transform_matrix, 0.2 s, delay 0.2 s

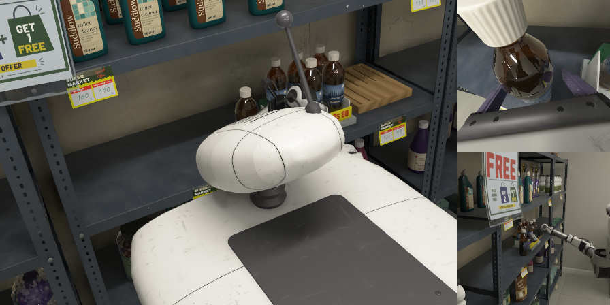R 875 -316 1088, 72 39 -58, 48 -88 0, 110. Base. Camera -370 279 1881, 78 -32 -54, -44 -89 -10
matrix: 0.505 0.482 0.716 0.875 0.281 -0.876 0.392 -0.316 0.816 0.004 -0.578 1.088; gripper: 0.110
base: 0.000 0.000 0.000

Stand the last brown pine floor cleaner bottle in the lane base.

matrix: 0.440 0.628 0.642 0.875 0.366 -0.778 0.511 -0.315 0.820 0.010 -0.572 1.090; gripper: 0.109
